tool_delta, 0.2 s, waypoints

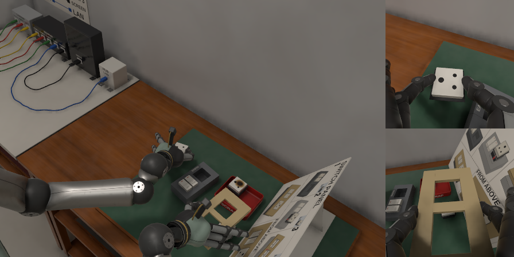R 108 881 547, 62 52 58, 68 0 -73, 87, tips 0 -54 145, 23 88 140, 0 50 147, -23 89 140. L 9 975 870, 31 54 78, 93 0 -37, 37, tips 0 26 144, 23 -91 139, 0 -28 146, -23 -92 138. Base. Camera 1081, 4 71 71, 100 -5 0

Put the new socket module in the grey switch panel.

R500500500500500500486t500541493i500501499m500441479r500501499 L511524479487499507485t500466483i500505502m500551469r500506504 B500500500
